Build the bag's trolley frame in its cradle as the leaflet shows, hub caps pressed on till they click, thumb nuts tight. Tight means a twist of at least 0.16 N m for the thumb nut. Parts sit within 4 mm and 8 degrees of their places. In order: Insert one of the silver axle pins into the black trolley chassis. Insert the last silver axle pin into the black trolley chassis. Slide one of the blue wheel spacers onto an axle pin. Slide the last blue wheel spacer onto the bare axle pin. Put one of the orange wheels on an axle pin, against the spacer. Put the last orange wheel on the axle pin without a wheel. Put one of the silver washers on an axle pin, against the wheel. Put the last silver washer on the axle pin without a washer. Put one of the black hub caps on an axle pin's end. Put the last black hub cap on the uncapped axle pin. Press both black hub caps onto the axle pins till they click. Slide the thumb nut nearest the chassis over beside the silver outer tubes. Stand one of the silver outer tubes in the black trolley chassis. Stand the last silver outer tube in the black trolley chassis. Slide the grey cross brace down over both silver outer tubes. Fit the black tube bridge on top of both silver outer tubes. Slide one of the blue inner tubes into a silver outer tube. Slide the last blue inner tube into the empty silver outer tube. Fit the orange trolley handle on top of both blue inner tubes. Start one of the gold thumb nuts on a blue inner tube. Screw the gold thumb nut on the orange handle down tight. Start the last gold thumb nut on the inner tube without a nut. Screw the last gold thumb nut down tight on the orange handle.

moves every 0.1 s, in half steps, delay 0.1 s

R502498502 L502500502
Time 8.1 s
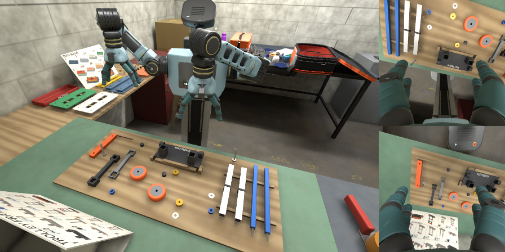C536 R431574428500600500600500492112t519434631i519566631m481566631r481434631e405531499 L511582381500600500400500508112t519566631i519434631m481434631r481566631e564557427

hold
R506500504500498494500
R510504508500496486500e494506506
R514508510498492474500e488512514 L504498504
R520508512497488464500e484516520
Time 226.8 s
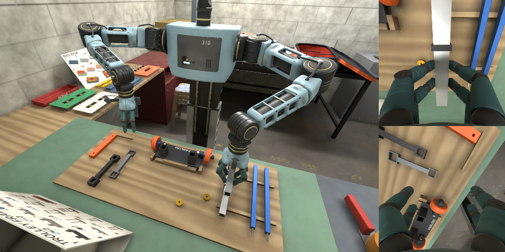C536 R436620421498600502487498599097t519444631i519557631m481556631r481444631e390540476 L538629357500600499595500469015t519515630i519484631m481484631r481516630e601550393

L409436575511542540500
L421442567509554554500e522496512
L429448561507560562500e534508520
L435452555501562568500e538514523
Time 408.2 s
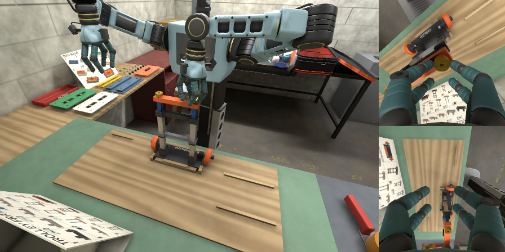C536 R423554414501600501529498596040t518472631i519528631m481528631r481472631e401518485 L503573392493600495560500420026t518520631i519479631m481479631r481520631e583517387

L496498516500592500500t500501500i500501500m500504500
L496500520500626500500t500497499i500505499r500497499
L498500522500640500500t500493498i500511497m500507498r500492497
L502500522500642502500t500489496i500516494m500511495r500487494e498520492
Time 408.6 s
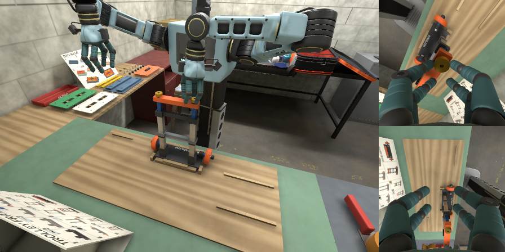C536 R423554414501600501529498596040t518472631i519528631m481528631r481472631e401518485 L502573394492600499512500401024t519520631i519480632m481483631r481515631e583519386

L506500522500644502500t500489496i500516494m500511495r500488495e498516494
L510500520500644502500t500489496i500517494m500508497r500491497
L514498520500644500500r500496499
L518498516498644500500
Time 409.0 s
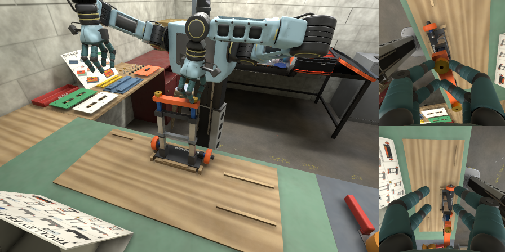C536 R423554414501600501529498596040t518472631i519528631m481528631r481472631e401519485 L503573397494600506434500425021t519518631i519481631m481492627r481505627e583522385

L520500512500644500500
L522500508500644500500e496514494
L522498504500642500500e496514494
L522498500500642500500e496510496
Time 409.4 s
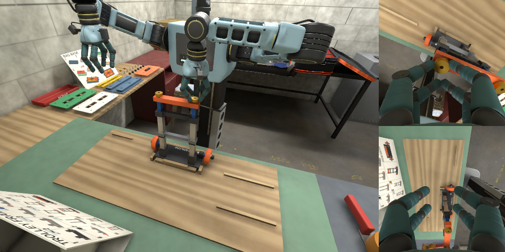C536 R423554414501600501529498596040t518472631i519528631m481528631r481472631e401519485 L506574399500600508400500500021t519518631i519481631m481492627r481505627e582526384

L522498494500642500500e496512496
L520500490500644500500
L518498486500644500500
L514500484500644500500
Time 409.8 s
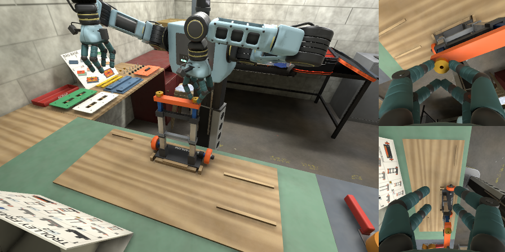C536 R422554414501600501529498596040t518472631i519528631m481528631r481472631e401519485 L510573397506600505433500574021t519518631i519481631m481492627r481505627e582528383

L510498482500644500500e496512496
L504500482500644500500e496510496
L500498482500644500500e496510496
L496498482500642500500e496512496
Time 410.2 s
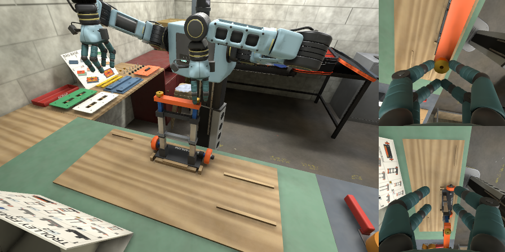C536 R422554414501600501529498596040t518472631i519528631m481528631r481472631e401519485 L511574394508600499512500599021t519518631i519481631m481492627r481505627e581530382

L492498484500642500500e496512496
L488500486500644500500e498514496
L486498488500636500500e498514496
L490498494500596500500e498508498
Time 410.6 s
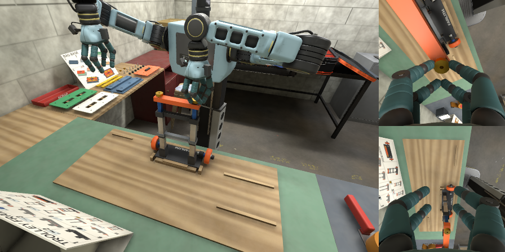C536 R423554414501600501529498596040t518472631i519528631m481528631r481472631e401518485 L509574391505600493582500557021t519518631i519481631m481492627r481505627e581532382

L494498498500552500500
hold
Lt500493498i501512496m500499500r500501500
L502498502t500495499i501508497m500495502r500504502
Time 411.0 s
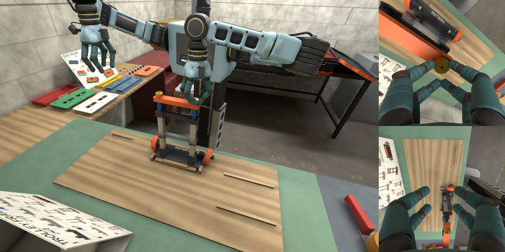C536 R423554414501600501529498596040t518472631i519528631m481528631r481472631e401519485 L508574390503600492596500528021t519518631i519481631m481492627r481505627e580533381

Li501508497
L502498502500494500500t500497499i500504498m500499500r500501500
L504500504500484500500t500499500i500501500m500503499r500498499
L506500506500456500500t500502500i500498500m500501499r500500499
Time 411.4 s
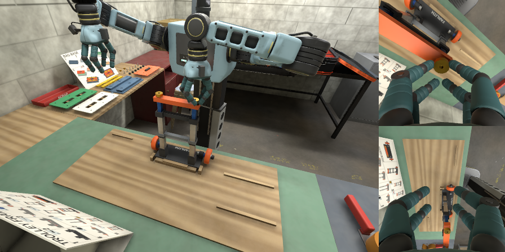C536 R423554414501600501529498596040t518472631i519528631m481528631r481472631e401519485 L508573390503600492596500530023t519519631i519480631m481489629r481508628e580533381

L512500508500416500500t500504500i500497500m500498500r500503500
L514498512500382500500t500508499i500493499m500490501r500513501
L514498516500364500500t500505499m500488502r500515502e500488502
L512500518500358500500t500502500i500498500m500489502r500513502e500484504
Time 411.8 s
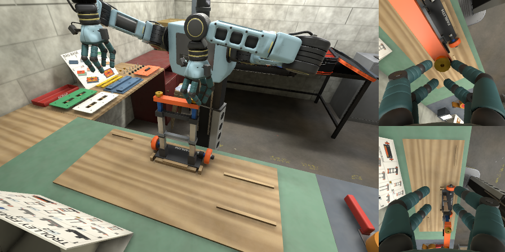C536 R423554414501600501529498596040t518472631i519528631m481528631r481472631e401519485 L510573391506600494570500572034t519525631i519475631m481484629r481514629e580533381

L508500520500358500500r500508502e502484504
L504500522500356500500m500496501e502486504
L500498522500356500500r500503501
L496498522500356500500m500498501
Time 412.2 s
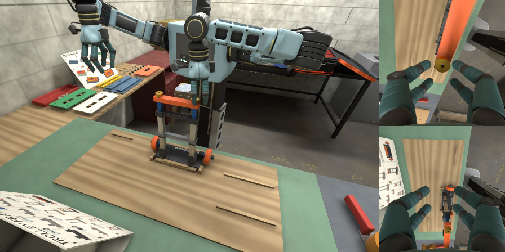C536 R423554414501600501529498596040t518472631i519528631m481528631r481472631e401519485 L511574394508600501493500600035t519525631i519474631m481476630r481524631e581530382

L492498520500356500500
L488498516500356500500e502486504
L486498514500356500500e502482506
L484498510500356500500e504482506
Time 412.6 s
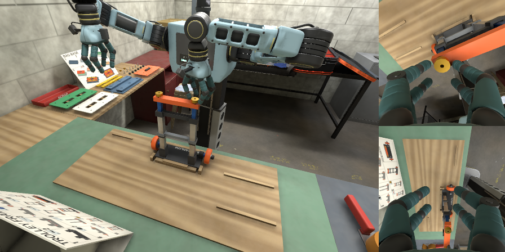C536 R423554414501600501529498596040t518472631i519528631m481528631r481472631e401518485 L509574398505600507420500561035t519525631i519474631m481474631r481525631e581528383

L482498508500358500500e502488504
L482498504500358500500e502488504
L482498498500358500500e502484506
L482500494500356500500e502482506
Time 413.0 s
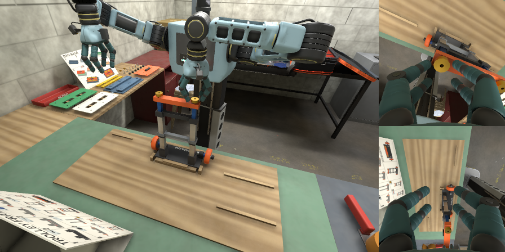C536 R423554414501600501529498596040t518472631i519528631m481528631r481472631e401519485 L506573398498600508402500481035t519525631i519474631m481474631r481525631e582526384

L484500490500356500500e502478508
L486498488500356500500
L490498484500356500500
L494498482500356500500
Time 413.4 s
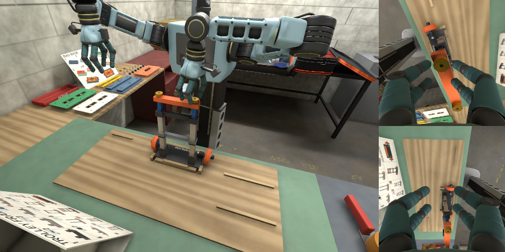C536 R423554414501600501529498596040t518472631i519528631m481528631r481472631e401519485 L503573396493600504449500414035t519525631i519474631m481474631r481525631e582522385

L500498482500356500500
L504498482500358500500e502478510
L508500482498358500500e500476510
L508500486498382500500e500480508
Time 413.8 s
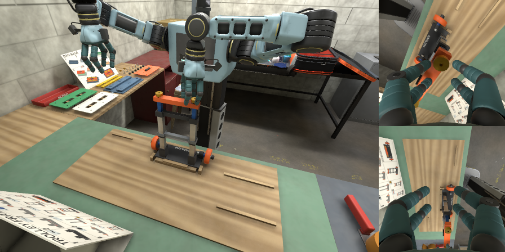C536 R423555414501600501529498596040t518472631i519528631m481528631r481472631e401519485 L502573393492600498531500405035t519525631i519474631m481474631r481525631e583519386

L506498492500426500500e498488504
L504498498
hold
hold
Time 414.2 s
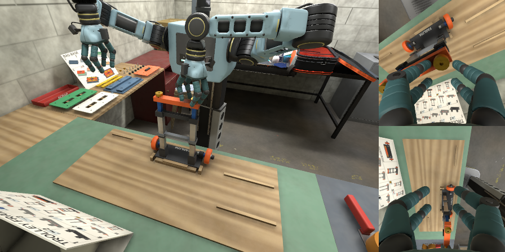C536 R423554414501600501529498596040t518472631i519528631m481528631r481472631e401519485 L503573391494600495568500426035t519525631i519474631m481474631r481525631e583516387

hold
L502500504t500495500i500505500m500506500r500495500
L502502506
L502502506t500495500i500505500m500506500r500495500
L502502506498508500500t500495500i500505500m500506500r500495500
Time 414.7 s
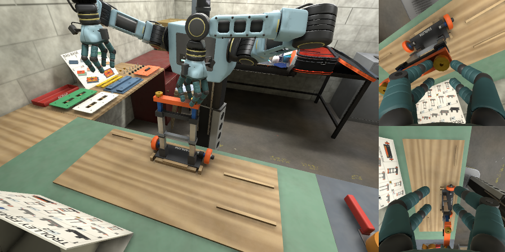C536 R423554414501600501529498596040t518472631i519528631m481528631r481472631e401519485 L503574391494600495568500426027t519521631i519478631m481479631r481521631e583516387

L498500510500548500500t500498500i500505500r500495500
L494500514500594500500t500498499i500505499m500504499r500497499
L494500520500630500500t500494498i500510496m500508497r500493497
L496500522500644502500t500490496i500515494m500512494r500488495e498518492
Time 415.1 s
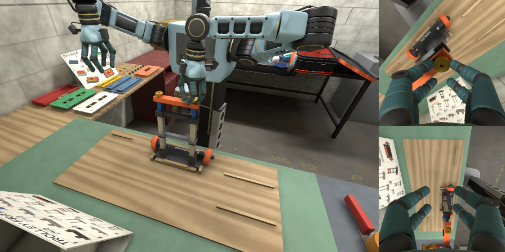C536 R423554414501600501529498596040t518472631i519528631m481528631r481472631e401519485 L503574393493600497540500408024t519520631i519480632m481484631r481517631e583518387

L502498524500646502500
L506498524500648500500t499489497i500515495m500508497r500492497
L510498522500648500500m500504499
L514498520500648500500r500497499
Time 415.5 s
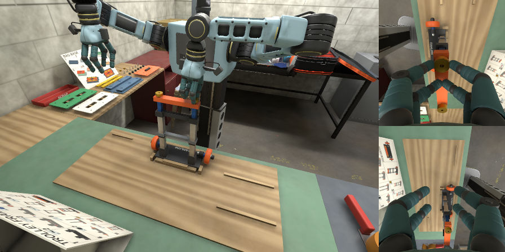C536 R423554414501600501529498596040t518472631i519528631m481528631r481472631e401518485 L503574396493600504457500410022t519519631i519481631m481494627r481507627e583521385

L518498516500648500500
L520500514500648500500e496514494
L522500508500648500500
L524498504500648500500
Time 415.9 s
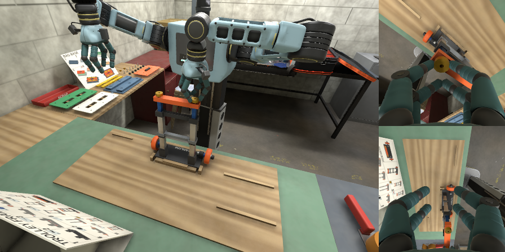C536 R422555414501600501529498596040t518472631i519528631m481528631r481472631e401519485 L505574399498600508403500475022t518518631i519480631m481494627r481507627e582525384

L524498498500648500500
L522498494500648500500e496514494
L520500490500648500500e496510496
L516500488500646500500
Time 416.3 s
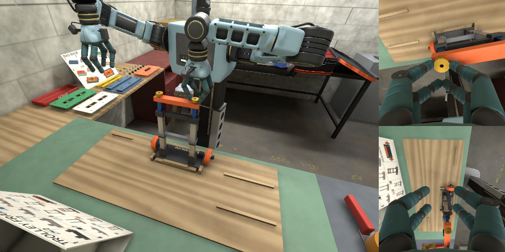C536 R422554414501600501529498596040t518472631i519528631m481528631r481472631e401519485 L509574398505600507419500558022t518518631i519480631m481494627r481507627e582528383

L514498484500646500500
L510498482500648500500
L504500480500648500500e496512496
L500498480500648500500
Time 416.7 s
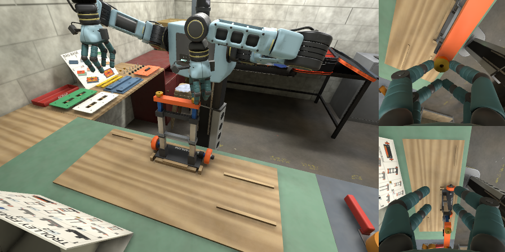C536 R422554414501600501529498596040t518472631i519528631m481528631r481472631e401519485 L511574395508600501492500600022t518518631i519480631m481494627r481507627e581530382

L494498482500648500500
L492498484500640500500
L494500490498600500500i499516494
hold
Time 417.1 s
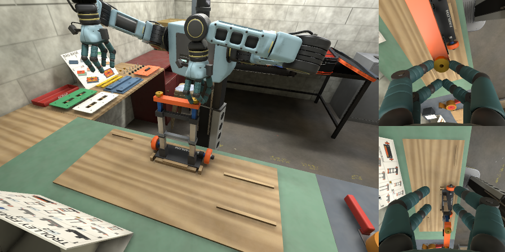C536 R423554414501600501529498596040t518472631i519528631m481528631r481472631e401519485 L510574391506600495569500572022t518518631i519480631m481494627r481507627e581532382

L500498500500518500500
L502498502
hold
Li499516494
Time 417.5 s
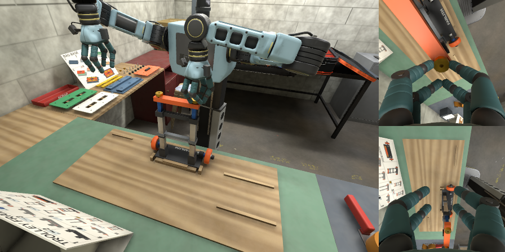C536 R422554414501600501529498596040t518472631i519528631m481528631r481472631e401519485 L509574391505600494579500562022t518518631i519480631m481494627r481507627e580533381

L502498502500494500500t500495499i499508498m500501500r500499500
L504498504500486500500t500501500i500499500m500499500r500500499
L506498508500456500500t500502500i500498500m500498500r500502500e502490502
L510500512500416500500t500504500i500496500m500496500r500504500e502490502
L512500518500382500500t500507500i500493500m500488502r500511502e502486504
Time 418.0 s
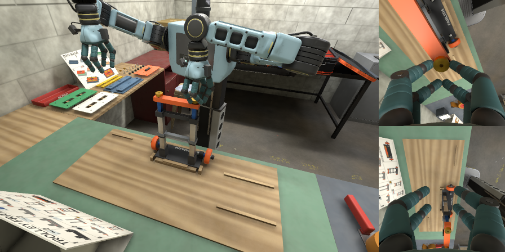C536 R423554414501600501529498596040t518472631i519528631m481528631r481472631e401519485 L510574391506600494573500568026t518520631i519478632m481493627r481508627e580533381

L510498522500364500500t500505500m500486503r500513503e502486504
L506498524500358500500i500499500m500487503r500512503
L500498524498358500500m500491502r500508502
L496500522500358500500
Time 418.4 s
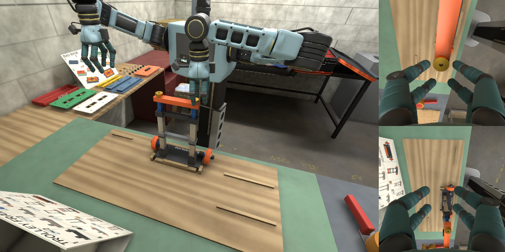C536 R423554414501600501529498596040t518472631i519528631m481528631r481472631e401519485 L511574394508600500508500600037t518526631i519473632m481480630r481520630e581530382

L490498522500356500500r500503501e500484504
L488498518500356500500
L484498516500356500500
L482498512500356500500m500499500
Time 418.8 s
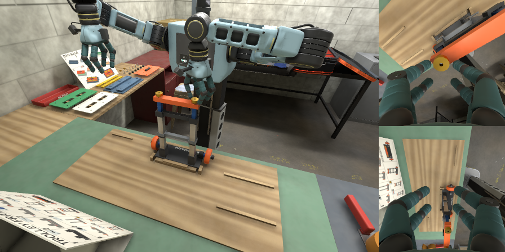C536 R423554414501600501529498596040t518472631i519528631m481528631r481472631e401519485 L510574398506600506431500572036t518526631i519474632m481476631r481525631e581528383

L480498508500356500500
L480498502500358500500e502482506
L480498498500358500500e502480506
L482498494500356500500e504478508
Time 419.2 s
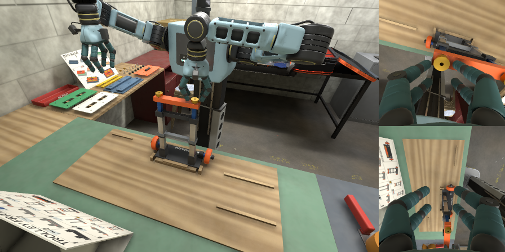C536 R423554414501600501529498596040t518472631i519528631m481528631r481472631e401519485 L506574399500600508400500496036t518526631i519474632m481475631r481525631e582526383

L484498492500356500500
L488498488500356500500
L490498484500358500500
L494498482500358500500
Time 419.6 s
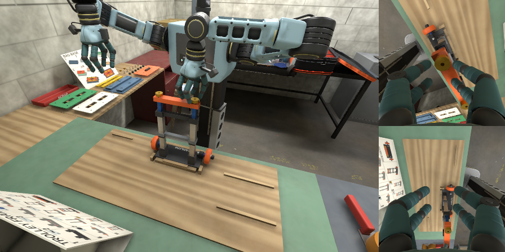C536 R423554414501600501529498596040t518472631i519528631m481528631r481472631e401519485 L503573398494600506437501423036t518526631i519474632m481475631r481525631e582522385

L498500482500358500500e500474510
L500500486498382500500e500478508
L502500492498426500500e498484506
hold
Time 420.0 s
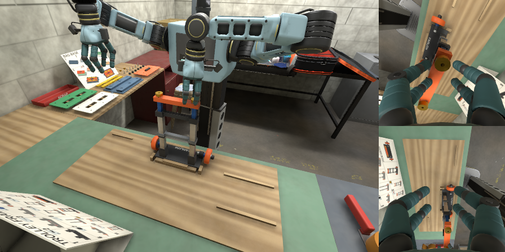C536 R423554414501600501529498596040t518472631i519528631m481528631r481472631e401519485 L502573394492600499513500401036t518526631i519474632m481475631r481525631e583519386

L500498500
hold
hold
L502500502t500494500i500507500m500505501r500494500
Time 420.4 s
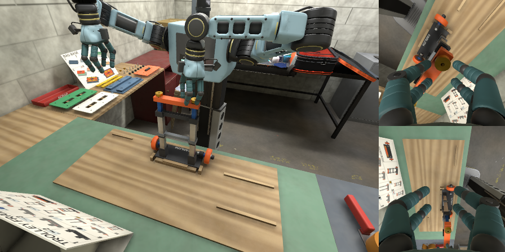C536 R423554414501600501529498596040t518472631i519528631m481528631r481472631e401519485 L502573393492600498527500404036t518526631i519474632m481475631r481525631e582518386

L504502500t500488500i500512500m500511501r500488500
Lt500493500i500506499m500506500r500494500
Lt500492497i500514495m500513495r500487495
Lt500481491i500532483m500527485r500473485
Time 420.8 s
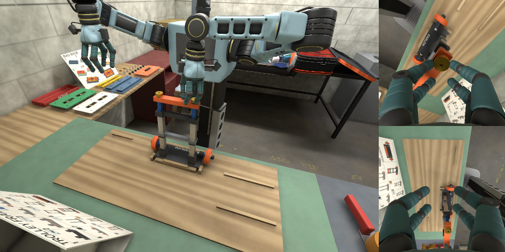C536 R423554414501600501529498596040t518472631i519528631m481528631r481472631e401519485 L502574393492600498526500404024t518519632i519479632m481482632r481517631e583518386

Lt500471483i500545469m500539473r500461472
Lt500470483i500546467
Lt501469482i500547465m500530477r500470477
L500498504500506500500
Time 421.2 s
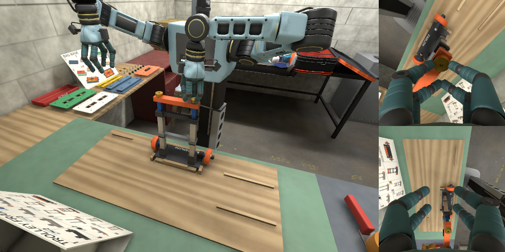C536 R422554414501600501529498596040t518472631i519528631m481528631r481472631e401519485 L502574393492600498526500404020t518517630i519481631m481495625r481504625e583519386

L500498506500522500500
L500498508500536500500
L500498510500546500500
L500498510500550500500
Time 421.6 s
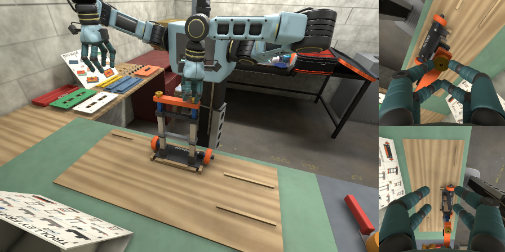C536 R423554414501600501529498596040t518472631i519528631m481528631r481472631e401519485 L502574394492600499517500401020t520517630i519481631m481495626r481504626e583519386

L502498510500550500500
L502498510500550500500
L502498510498550500500
L504498510498550500500
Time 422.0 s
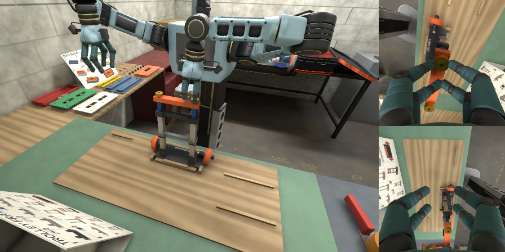C536 R423554414501600501529498596040t518472631i519528631m481528631r481472631e401519485 L502574395492600502488501401020t520517630i519481631m481495626r481504626e582521385

L504498510500548500500
L504498510500548500500
L504498508500548500500e498502498
L506498508500550500500
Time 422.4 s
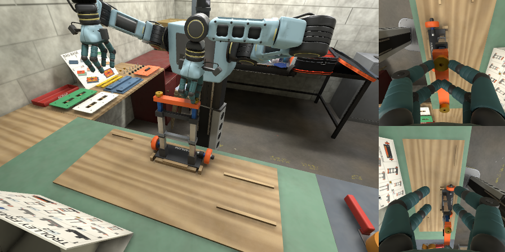C536 R423554414501600501529498596040t518472631i519528631m481528631r481472631e401519485 L502574396493600504456500410020t520517630i519481631m481495626r481504626e582522385

L506498510500550500500
L506498510500550500500t499469483i501548465
L508498508500550500500
L508498508500548500500i501548464r500470476
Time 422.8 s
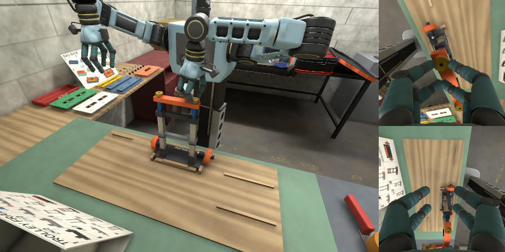C536 R423554414501600501529498596040t518472631i519528631m481528631r481472631e401519485 L503574398494600506432500427020t519517630i519481631m481495626r481504626e582523384

L508498508500548502500
L508498508498548502500i501548464
L508498506498550500500i501548464
L508498506498550500500i501548464
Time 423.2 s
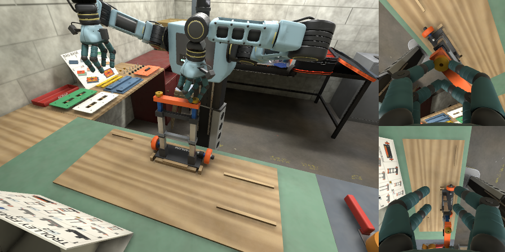C536 R423554414501600501529498596040t518472631i519528631m481528631r481472631e401519485 L504574399495600508416500446020t519517630i519481631m481495626r481504626e582524384

L508498506500550500500i501548464e498498500
L508498504500548500500i501548464
L510498504500548500500i501547465
L510498504500548500500i501547465
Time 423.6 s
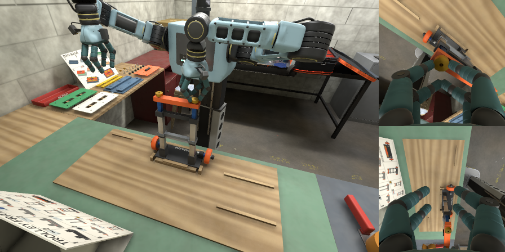C536 R423554414501600501529498596040t518472631i519528631m481528631r481472631e401519485 L505574399498600508404500473020t519517630i519481631m481495626r481504626e582525384

L510498504500550500500i501548464
L510498504500550500500i502548464
L510498502500550500500i502548464
L510498502500548502500i502548464
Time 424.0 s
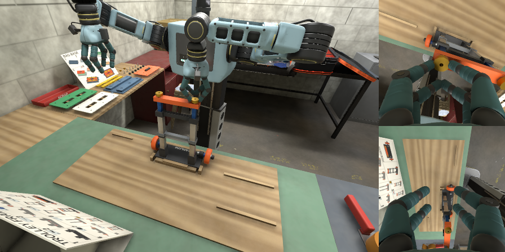C536 R423554414501600501529498596040t518472631i519528631m481528631r481472631e401519485 L507574399501600509400500506020t519517630i519481631m481495626r481504626e582526383

L510498500500548502500i502548464
L510498500498550500500i502548464
L508498500498550500500i502548464
L508498500498550500500i502548464
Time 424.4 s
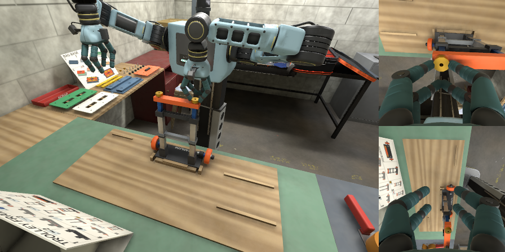C536 R423554414501600501529498596040t518472631i519528631m481528631r481472631e401519485 L508574399502600508405500531020t519517630i519481631m481495626r481504626e582527383

L508498500500548500500i502547464
L508498500500548500500t499470483i502547464e500498500
L508498498500548500500i502547464
L508498498500550500500i502548464
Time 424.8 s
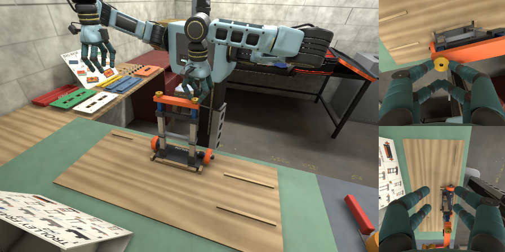C536 R423554414501600501529498596040t518472631i519528631m481528631r481472631e401519485 L509574399505600507418500557020t519517630i519481631m481495626r481504626e581528383

L508498498500550500500i502548464
L508498498500550502500i502548464
L506498496500550502500t501470483i502548464
L506498496500550502500i502548464
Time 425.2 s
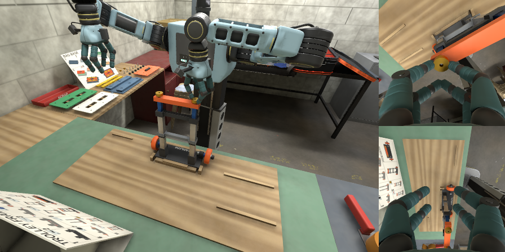C536 R422554414501600501529498596040t518472631i519528631m481528631r481472631e401519485 L510574398507600505438500578020t518517630i519481631m481495626r481504626e581528383

L506498496500548500500i502548464
L506498496500548500500i502548463
L504498496500550500500i502548463
L504498494500550500500i502547464
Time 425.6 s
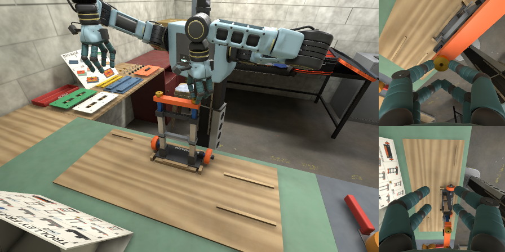C536 R423554414501600501529498596040t518472631i519528631m481528631r481472631e401519485 L511574396508600503463500593020t519517630i519481631m481495626r481504626e581530382

L504498494500550500500i502547464
L502498496500550500500i502548463e500498500
L502498496500550500500i502548463
L502498496500550500500t499470483i502547464
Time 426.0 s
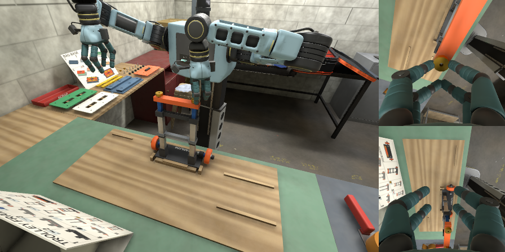C536 R423554414501600501529498596040t518472631i519528631m481528631r481472631e401519485 L511574395508600501492500600020t519517630i519481631m481495626r481504626e581531382

L502498494500550500500i502547464
L500498496500544502500i502548464
L500498498500534502500i502548464
L502498500500526500500i502548464
